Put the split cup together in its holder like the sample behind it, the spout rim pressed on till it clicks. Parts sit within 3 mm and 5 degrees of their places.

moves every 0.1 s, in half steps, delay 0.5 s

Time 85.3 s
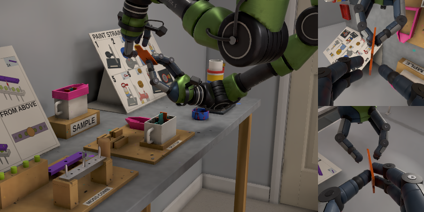C515 R495552563427432494550440563000t500494644i512508646m488508646e605523548 L486540557506564577457571444022t500520645i512481646m488481646e544522463

L502502496502498496500t500495500i500505500m500504500
L502506496503498492500
Lm500504500
Lt500495500i500505500m500504500
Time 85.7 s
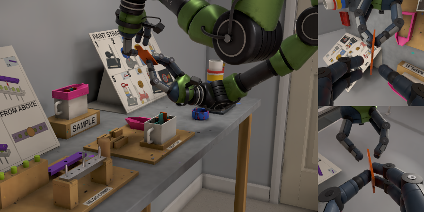C515 R496552563427432494550440563000t500494644i512508646m488508646e605523548 L486540557510565575456570444022t500520645i512481646m488481646e542522464

Lt500495500i500505500m500504500
Lt500495500i500505500m500504500
Lt500495500i500505500m500504500
Lt500495500i500505500m500504500
Lt500495500i500505500m500504500
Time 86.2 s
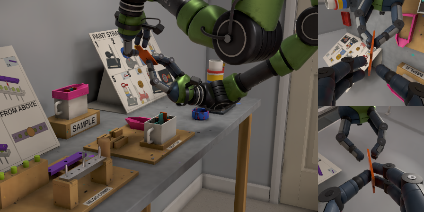C515 R496552563427432494550440563000t500494644i512508646m488508646e605523548 L486540556511564576459572445013t500515645i512485646m488484646e542522464

Rt500526483 Lt500501500i500500499m500505500
Lt500501500i500500499m500505500
Lt500492496i500507497m500504498
Lt500479489i500516493m500512494
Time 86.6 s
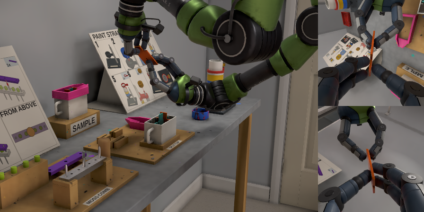C515 R496552563427432494550440563000t500494644i512508646m488508646e605523548 L486541556512564576459572445003t500509645i512490647m488489646e542522464

Lt500470481i500524488m500519489
Lt500470480i500525487m500522487
hold
Rt500520488i500481490m500480490
